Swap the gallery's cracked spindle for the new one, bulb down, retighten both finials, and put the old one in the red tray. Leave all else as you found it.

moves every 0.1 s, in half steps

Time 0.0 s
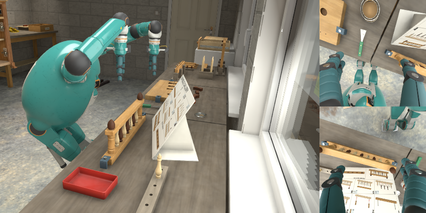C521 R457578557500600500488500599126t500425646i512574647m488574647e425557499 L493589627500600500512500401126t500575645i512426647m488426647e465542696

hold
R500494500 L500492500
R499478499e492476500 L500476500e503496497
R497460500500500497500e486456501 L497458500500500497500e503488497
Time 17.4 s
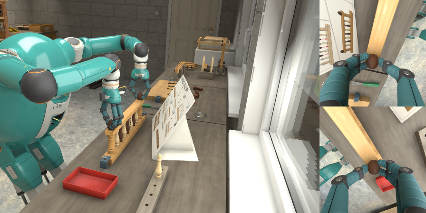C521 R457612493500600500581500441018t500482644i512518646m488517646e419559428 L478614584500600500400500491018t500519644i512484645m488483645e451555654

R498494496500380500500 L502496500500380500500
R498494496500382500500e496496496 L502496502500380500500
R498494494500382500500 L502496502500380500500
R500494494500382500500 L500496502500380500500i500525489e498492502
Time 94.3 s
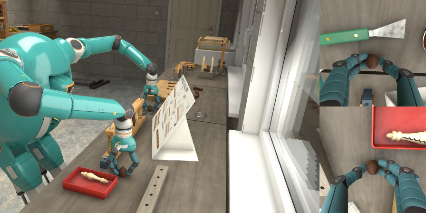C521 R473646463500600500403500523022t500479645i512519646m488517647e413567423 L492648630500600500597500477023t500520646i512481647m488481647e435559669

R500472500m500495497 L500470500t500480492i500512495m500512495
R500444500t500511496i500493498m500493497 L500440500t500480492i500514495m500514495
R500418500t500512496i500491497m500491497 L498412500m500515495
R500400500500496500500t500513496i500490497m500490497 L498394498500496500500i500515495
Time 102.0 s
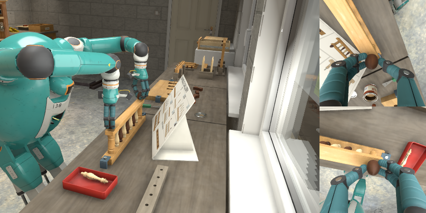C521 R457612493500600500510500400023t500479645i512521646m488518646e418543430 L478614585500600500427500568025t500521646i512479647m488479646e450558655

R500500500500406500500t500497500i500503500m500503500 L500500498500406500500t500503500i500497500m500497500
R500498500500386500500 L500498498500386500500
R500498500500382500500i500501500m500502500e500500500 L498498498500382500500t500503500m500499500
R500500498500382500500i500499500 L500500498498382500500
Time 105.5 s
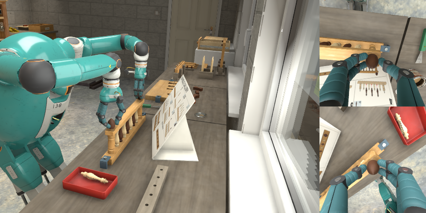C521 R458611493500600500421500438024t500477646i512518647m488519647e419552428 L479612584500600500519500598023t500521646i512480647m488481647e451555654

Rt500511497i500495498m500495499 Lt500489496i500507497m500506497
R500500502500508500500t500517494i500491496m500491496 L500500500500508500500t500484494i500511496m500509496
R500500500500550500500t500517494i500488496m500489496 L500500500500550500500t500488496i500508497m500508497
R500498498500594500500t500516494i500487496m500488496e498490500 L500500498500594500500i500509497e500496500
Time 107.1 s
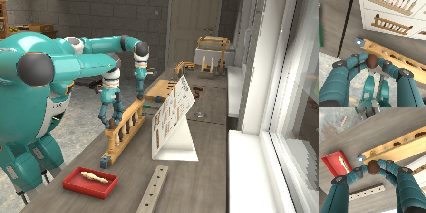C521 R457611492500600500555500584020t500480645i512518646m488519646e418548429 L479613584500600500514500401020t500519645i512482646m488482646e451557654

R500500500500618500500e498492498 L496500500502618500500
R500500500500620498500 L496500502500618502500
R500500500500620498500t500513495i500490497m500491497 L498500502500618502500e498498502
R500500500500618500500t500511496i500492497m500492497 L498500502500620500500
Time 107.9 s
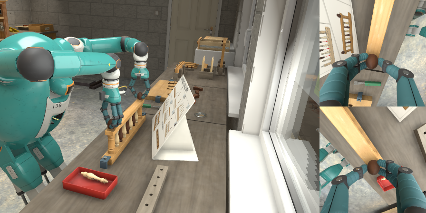C521 R457611493500600500562500421020t500481645i512518646m488518646e418544429 L478613584500600500402500518020t500519645i512482646m488482646e451558654

R500500500500620500500 L500502504500618500500
R502502498500610500500 L500500502500610500500e500496498
R500500498500568500500 L500500502502570500500
R500500498500526500500
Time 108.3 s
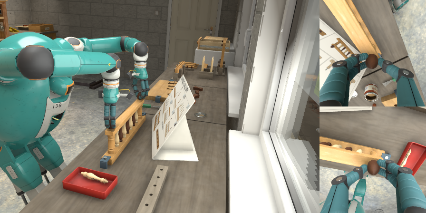C521 R457611493501600500503500400020t500481645i512518646m488518646e418543430 L478613584501600500432500574020t500519645i512482646m488482646e451558655

L500500500500504500500
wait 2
Rt500512496i500491497m500491497 Lt500489496i500509497m500509497
Rt500504499i500497499m500497499 Lt500496499i500503499m500503499
Rt500499500i500501500m500501500 Lt500501500i500499500m500499500
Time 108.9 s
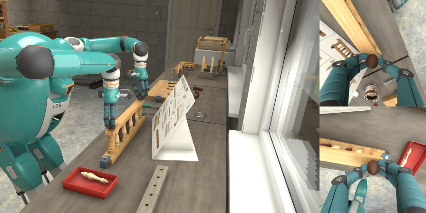C521 R458611493501600500502500400021t500480646i512518647m488518646e418543430 L478613584500600500432500574021t500519645i512481646m488482646e450558655

R498502500498490502500t500498500i500502500m500502500 L500502500500490500500t500502500i500498500m500498500
R498502500498448500500t500497500i500504500m500504500e502500502 L500502500500450500500t500503500i500497500m500497500
R498500500500406500500t500497500i500504500m500504500 L500500498500406500500t500503500i500497500m500497500
R498498500502386500500 L500498498500386500500t500503500m500497500
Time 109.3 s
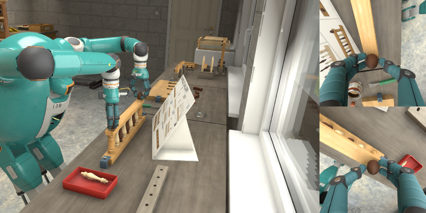C521 R457611493500600500538500407028t500476646i512521647m488522646e418544430 L478613584500600500410500544027t500522645i512478646m488478647e451558654

R498500500500382500500i500502500e500502500 L500500498498382500500
R500500500500382500500i500502500 L500500498498382500500
R500500500500382500500 L500500500500382500500t500501500
R500500498500382500500m500501500 L502500498500382500500e502494498
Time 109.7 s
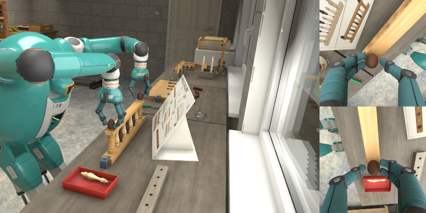C521 R457612493500600500598500482031t500475646i512524647m488523646e418545429 L478613584500600500414500448031t500525645i512477647m488476647e451558654

R500500498500380500500 L502500498500382500500i500499500
R500498500500382500500 L500498500500382500500
R500500500500382502500e500504498 L500500500500382498500
R500500500500382500500 L502500500500382498500
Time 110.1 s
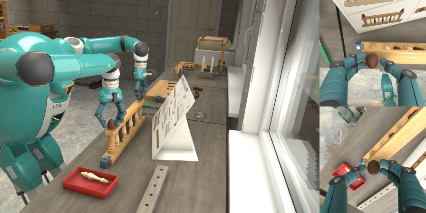C521 R457611493500600500576500565032t500475646i512524647m488524646e418547429 L479613584500600500486500401032t500525646i512476647m488476647e451557654

R502500500500382500500 L502500500498382500500
R502500498500382500500e500504500 L502500500498382500500e500492500
R502500500500382500500 L502500500500380500500
R500500500500382500500 L500498500500382500500
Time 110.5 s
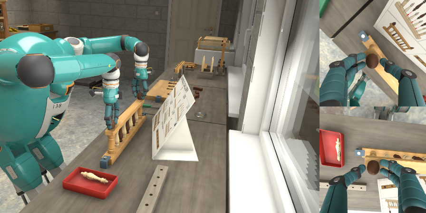C521 R457611492500600500508500600032t500475646i512524647m488524646e418548428 L479613584500600500560500420032t500525646i512476647m488476647e451556654

R500500500500380500500 L500498500500382500500
R502500500500380500500e502504502 L500500502500382500500
R502500502500382500500 L500500502500382500500
R502500502500382500500 L500500502500382500500
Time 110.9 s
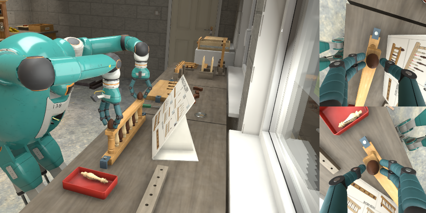C521 R457611493500600500420500560032t500475646i512524647m488524646e418550428 L479613584500600500600500508032t500525646i512476647m488476647e451556654

R500500502500382500500e502504502 L500500502500382500500e498492500
R500500500500382500500 L500500502500382500500
R500498502500382500500 L500500500500380498500
R500500502500382500500 L498502500500380500500
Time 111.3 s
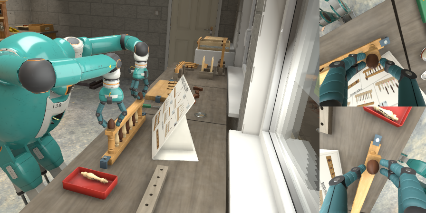C521 R458611493500600500403500476032t500475646i512524647m488524646e419552429 L479613584500600500556500583032t500525646i512476647m488476647e451555654

R500500500500390500500e500502500 L500500500498390500500
R500500500500430500500 L500500500498432500500
L500500500500476500500
hold
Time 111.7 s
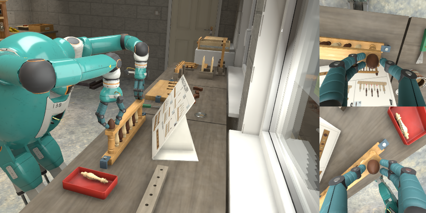C521 R458611493500600500422500438032t500475646i512524647m488524646e419552429 L479613584500600500518500598032t500525646i512476647m488476647e450555654

R500500500500500500500
hold
Rt500505500i500495500m500496500 Lt500496500i500504500m500504500
Rt500506500m500495500 Lt500495500i500505500m500505500
Rt500506500i500495500 Lt500495500i500505500m500505500
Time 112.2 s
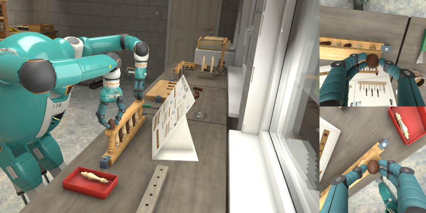C521 R458611493500600500422500438024t500479646i512521647m488521646e419552429 L479613584500600500518500598025t500522646i512479647m488480647e450555654

Rt500501500i500495500m500495500 Lt500495500i500505500m500505500
Ri500499499m500495500 Lt500501500i500505500m500505500
R500502500500502500500t500506498i500497499m500498499 Lt500498500i500501500m500501500
R500502500t500513495i500493497m500494497 Lt500492497i500505498m500505498
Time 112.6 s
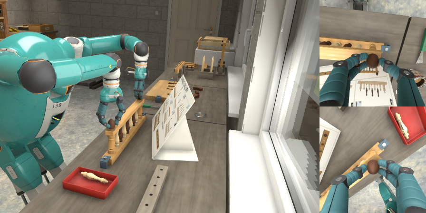C521 R458611493500600500421500439022t500479646i512519647m488519647e419552429 L479613584500600500518500598023t500521646i512481647m488482647e450555654

Rt500517493i500489496m500491496 L500500502t500485494i500508496m500508496
R500500498500508500500t500513495i500491497m500492497 L500500502500508500500t500482492i500512495m500512495
R500498498500550500500t500512496 L500498500500550500500t500484494
R500498498500594500500 L500498498500594500500m500512496
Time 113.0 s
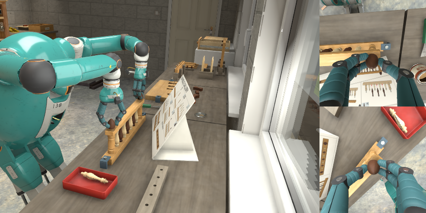C521 R458611493500600500408500461020t500481645i512519646m488519646e419552429 L479613584500600500543500590019t500519645i512482646m488483646e450555654

R500500498500614500500t500514495i500490497m500491497e498490500 L500498498502614500500e504498498
R498500498500618500500t500513496i500491498m500492498 L500498498502618500500
R498500498500618500500t500512496i500492498 L500498498500618500500
R498500498500618500500 L500498498500620500500
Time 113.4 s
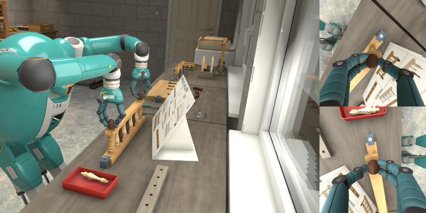C521 R458611493500600500411500546020t500481645i512518646m488519646e419551428 L479613584500600500597500524019t500519645i512482646m488483646e451556654

R498500498500618500500t500514495i500490497m500491497e498490500 L500498498500620500500
R496500498500618500500t500513495i500491497m500492497 L500498498500618500500
R496500498500618500500t500514495i500490497m500491497 L500500498500618500500e500498500
R496500500500618502500t500516493i500489496m500490496 L498500498500618500500
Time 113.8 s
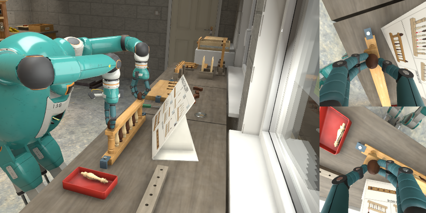C521 R458611492501600500469500595020t500481645i512518646m488518646e418549428 L479613584500600500586500449019t500518645i512482646m488483646e451556654

R496500500500618502500t500517493m500489496e500490502 L498498498500618500500
R496500500500618500500 L498500500500618500500
R496500502500620500500t500516494i500488496 L498500500500618498500
R496500502500620500500 L498500500500618498500
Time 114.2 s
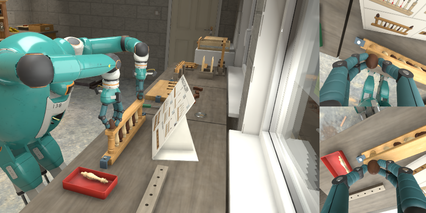C521 R457612492500600500555500583020t500481645i512518646m488518646e418548428 L479613584500600500514500401019t500518645i512482646m488483646e451557654

R498500502500618500500e500488504 L498500500502620500500e500496500
R498500502500618500500 L498500500502620500500
R498500502500618500500 L498500500500618500500
R500500502500618500500t500514494i500490496m500490497 L500500502500618502500
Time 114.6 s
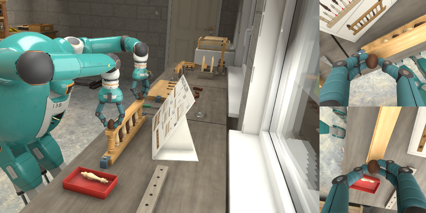C521 R457612492500600500600500510020t500481645i512518646m488518646e418546429 L478613584500600500432500427019t500518645i512482646m488483646e451557654

R500500502500618500500t500513495i500491497m500491497e502488506 L500500502500618502500
R500500502500618500500t500512496m500492498 L500500502500618500500
R502500502500618500500t500511496i500492497m500493498 L500500502500618500500
R502500500500620500500 L500500500500620500500e500496500
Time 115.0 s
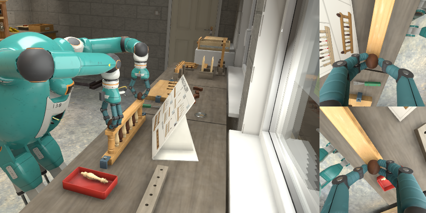C521 R457612493500600500570500429020t500481645i512519646m488519646e418545429 L478613584500600500400500507019t500518645i512482646m488483646e451558654

R502502500500620500500m500492498e500488504 L500500500500620500500
R502502500500610500500i500491497 L500500500500610500500
R502500500500568500500t500514495i500490497m500490497 L500500500500568500500
R500500498500526500500t500512495i500491497m500492497 L500500500500526500500
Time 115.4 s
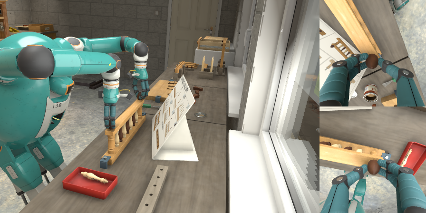C521 R457612493500600500504500400020t500481645i512519646m488519646e418543430 L478613584500600500431501572019t500518645i512482646m488483646e450558655

Rt500511496i500492498
Rt500512496i500491498
Rt500510497i500493498m500493498 Lt500488496i500509498m500509497
Rt500503499i500498499m500498499 Lt500496499i500503499m500503499
Rt500499500i500501500m500501500 Lt500501500i500499500m500499500
Rt500498500i500502500m500502500 Lt500502500i500498500m500498500
R500502500500490500500t500497500i500504500m500503500 L500500500502490500500t500503500i500497500m500497500
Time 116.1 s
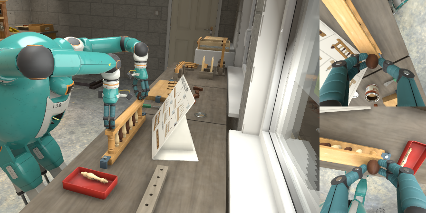C521 R457612493500600500503500400024t500478646i512520647m488520646e418543430 L478613584500600500432500573023t500521646i512480646m488480647e450558655

R500500500500450500500m500504500 L500500498500450500500t500503500i500496500m500496500
R500500500500406500500m500502500 L500500498500406500500
R500500500500386500500e500504498 L500500500500386500500t500502500
R500500500500382500500t500498500 L502500500498382500500
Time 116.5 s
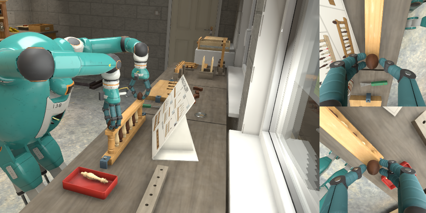C521 R457612493500600500557500418029t500477646i512523646m488522646e418544430 L478613584500600500403500524029t500523646i512477646m488477647e451558654

R500498500500382500500i500501500m500501501 L500500500498382500500t500501500m500499500
R500500500500382500500 L500500498500382500500t500501500e500494500
R500500500500382500500 L500500498500382500500
R502500500502380500500 L502500498500380500500
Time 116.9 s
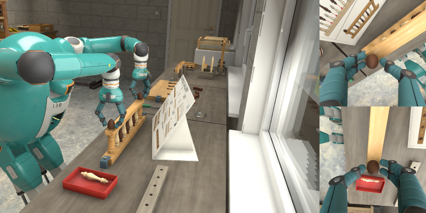C521 R457612493500600500600500504031t500475646i512524647m488524647e418546429 L479613584500600500428500431031t500525646i512477646m488476647e451557654

R500502498500380502500e500504498 L500502500500380500500
R500500498500382500500 L502500500500382498500i500499500
R500498500500382500500 L502498500500382498500e500494500
R502498500500382500500 L502498500498382500500
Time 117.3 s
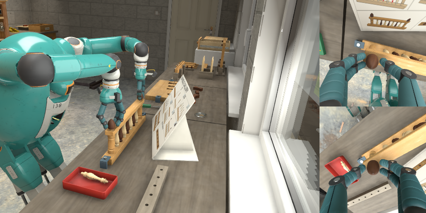C521 R457611493500600500559500581031t500475646i512524647m488524647e418548429 L479613584500600500509500400031t500525646i512476646m488476647e451557654

R502500500500382500500 L500500500498382500500
R502502500500382500500e502504502 L500502502500382500500
R502500500500382500500 L502500502500382500500
R502498500500382500500 L502500502500382500500e498492502
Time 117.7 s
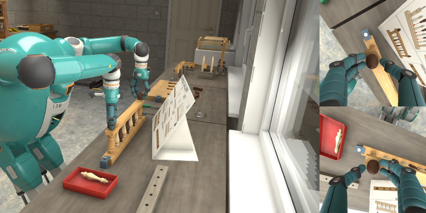C521 R458612492500600500486500599031t500475646i512524647m488524647e418549429 L479613584500600500576500435032t500525646i512476646m488476647e451557654

R500500500500380500500 L500500500500382500500
R500500500500382500500 L500500500500382500500
R500500502500382500500e502504502 L500502500500380500500
R502500502500382500500 L500500502500380500500
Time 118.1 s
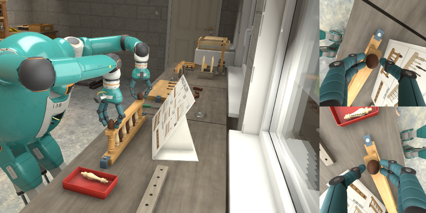C521 R458611493500600500409500541031t500475646i512524647m488524647e419551429 L479613584500600500595500530032t500525646i512476646m488476647e451556654

R502500502500382500500 L500500502498382500500
R500500500500382500500 L500500502498382500500
R500500500500382500500e502502500 L498500500500382500500e498492500
R498500502500390500500 L498500500500390500500
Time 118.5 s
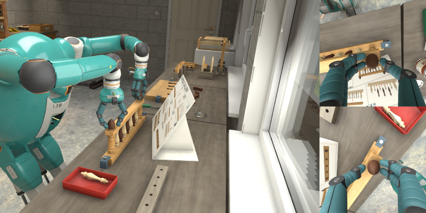C521 R458612493500600500410500456031t500475646i512524647m488524647e419552429 L479614584500600500537500593032t500525646i512476646m488476647e450555654

R500498502500430500500 L500500500500432500500
R500500500 L500498500500476500500
R500502500500496500500
hold
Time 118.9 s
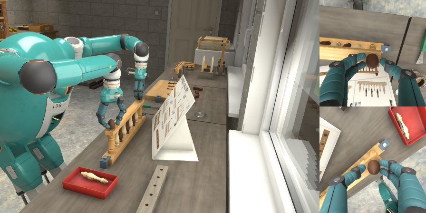C521 R458612493500600500422500438031t500475646i512524647m488524647e419553429 L479613584500600500518500598032t500525646i512476646m488476647e450555654

Rt500505500i500496500m500495500 Lt500495500i500504500m500504500
Rt500506500i500495500m500494500 Li500505500m500505500
Rt500506500i500495500m500494500 Lt500495500m500505500
Rt500506500i500495500m500499500 Lt500495500i500505500m500505500
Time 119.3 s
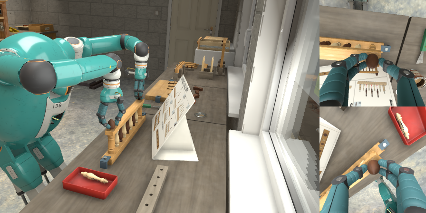C521 R458612493500600500422500438023t500480646i512520647m488520647e419553429 L479613584500600500518500598024t500521646i512480646m488480647e450555654

R500500500500502500500t500502499i500499499m500498499 Lt500500499i500505500m500501500
Rt500507497i500495498m500493497 Lt500500499i500505500
Rt500512495i500491497m500488496 Lt500493497i500503498m500505498
Rm500490497 Lt500486496i500507497m500510497
R500498500500508500500 L500500502500508500500t500486496
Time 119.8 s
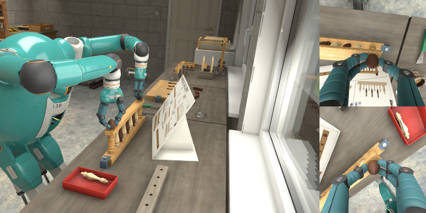C521 R458612493500600500421500439020t500482645i512519646m488518646e419553429 L479613584500600500518500598021t500520645i512482646m488482646e450555654

R502498498500550500500 L500500500500550500500
R502498498500594500500e500492502 L500500498500594500500i500508497m500509497
R500498498500614500500 L500500498500614500500
R500498498500618500500 L500500498502618500500t500487495i500509497m500510496
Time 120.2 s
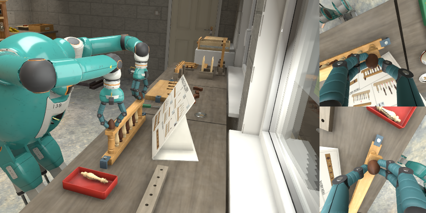C521 R458612493500600500400500492020t500482645i512519646m488518647e419552429 L479613584500600500569500572020t500519645i512482646m488482647e451556654

R500498498500618500500e498490500 L500500498502620500500t500486495i500510497m500511496e502498498
R500498498500618500500 L500500498500620500500
R498500500498618500500 L500500500500618500500t500485494i500511496m500511496
R498500500498620500500 L500500500500618500500m500512496
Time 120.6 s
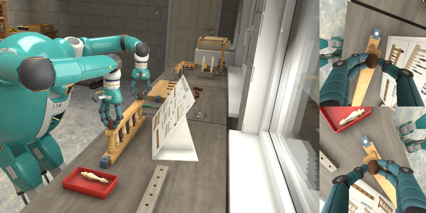C521 R458612492500600500431500573020t500482645i512519646m488518647e419551429 L479613584500600500600500491019t500518645i512482646m488482646e451556654

R498500500500620500500e498490500 L500502500500618500500
R498500500500618498500 L500502500500618500500t500484494
R498500502500618500500 L500500500502618500500i500512496
R498500502500618500500e500492502 L500500500502618500500e502498500
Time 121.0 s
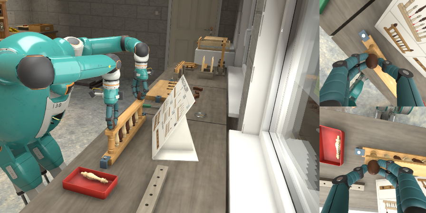C521 R458612492500600500502500600019t500481645i512519646m488518647e418549429 L479614584500600500564500424019t500518645i512482646m488482646e451557654

R500500502500618500500t500513495i500491497m500491497 L500502500500620500500
R500500502500618500500t500515494i500490496m500489496 L500502502500620500500
R500500502500618500500t500513495i500491497m500491497e500488504 L500502502500618500500
R500500502500620500500t500515494i500490497m500490497 L500502502500618500500
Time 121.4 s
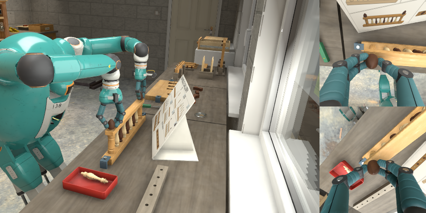C521 R457612492500600500585500552019t500481645i512518646m488518646e418547429 L479614584500600500470500405019t500518645i512482646m488482646e451557654

R500500502500620500500t500513495i500492498m500491498 L500502502500618500500
R502500502500618500500t500512495m500492497 L500502502500618500500
R502500502500618500500t500514495i500491497m500490497e502490504 L502502502500618500500e500498498
R502500502500618500500t500512495i500492497m500492497 L502502502502618500500
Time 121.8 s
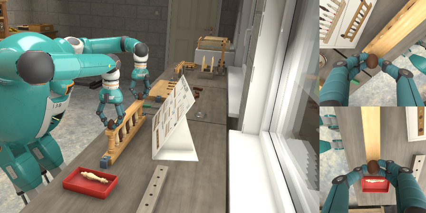C521 R457612493500600500597500477019t500481645i512518646m488517646e418546429 L478614584500600500412500453019t500518645i512482646m488482646e451558654

R502500502500618500500t500514494i500491497m500491497 L502502502502620500500
R504500502500618500500t500516493i500490496m500489496 L502502500500620500500
R504500502500620500500t500511496i500493498m500492498e500486504 L502502500500618500500
R504500500500612500500t500513495i500492497m500491497 L502502500500610500500
